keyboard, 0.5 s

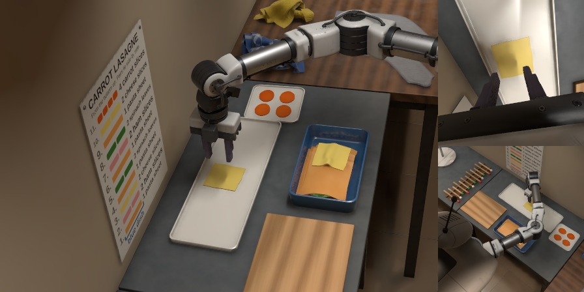R -96 1100 1274, 1 100 2, 94 0 -35, 42. Base. Camera 1980, -6 64 76, 100 9 0

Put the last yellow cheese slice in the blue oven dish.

> a1 f41 w1
